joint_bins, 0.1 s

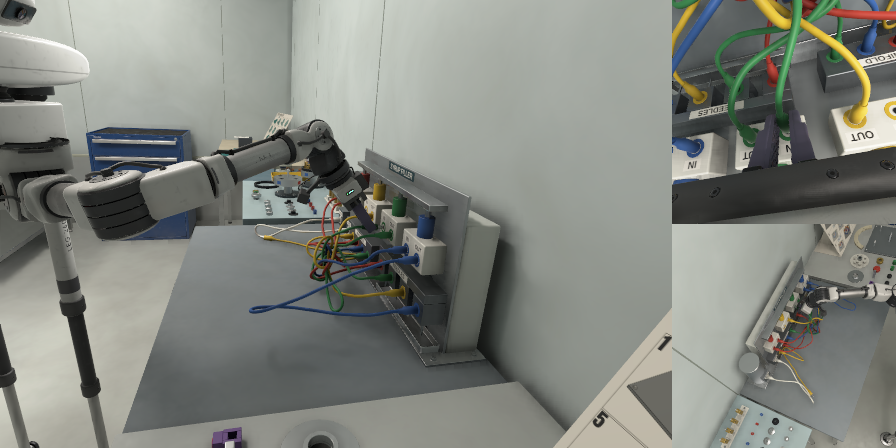R joints 35 97 -77 87 76 -73 34, 910 126 973, 55 19 -81, -34 94 -1, 13. Torso joints 537. Base. Camera 926 -680 1240, -10 94 -32, 99 13 5

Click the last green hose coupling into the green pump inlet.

127 128 128 126 128 128 127 0 128 128 128 128
